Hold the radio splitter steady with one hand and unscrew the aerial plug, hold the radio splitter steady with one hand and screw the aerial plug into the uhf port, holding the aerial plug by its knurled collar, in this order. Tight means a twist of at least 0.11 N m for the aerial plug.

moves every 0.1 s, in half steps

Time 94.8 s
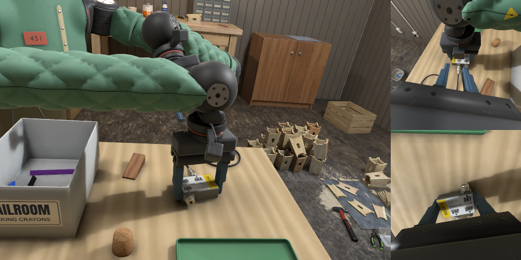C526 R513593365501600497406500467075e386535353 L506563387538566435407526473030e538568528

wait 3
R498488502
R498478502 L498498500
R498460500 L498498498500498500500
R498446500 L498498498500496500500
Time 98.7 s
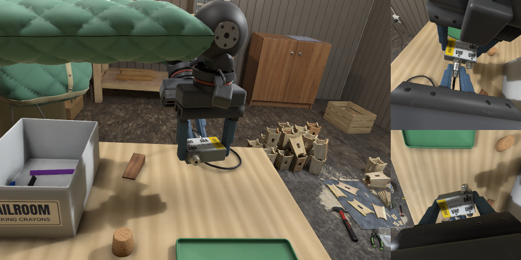C526 R513571365501600496405500468075e386524354 L510570377519568429405493468017e534579528

L494496500476498571500
L494494500478498561500
R496494502 L496494500488498533500
hold
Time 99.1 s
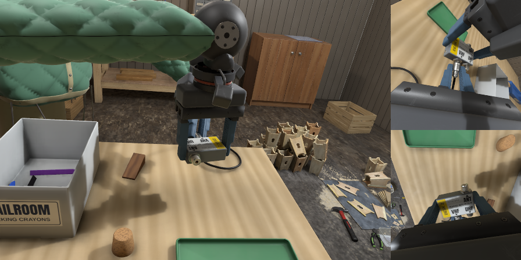C526 R513571365501600496406500467075e386524354 L509570377492559420418451472017e530593533

hold
hold
L500498500507500480510
L502500500515500455508
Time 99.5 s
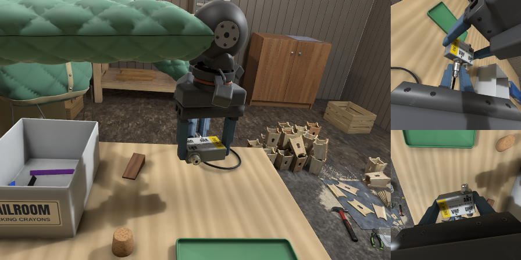C526 R513571365501600497406500467075e386524354 L509570377495561421415456471017e531591532

L502500502522498429500
L502498502530498410500
L504494502534498402500e512416443
R498496500 L504494504536498402500
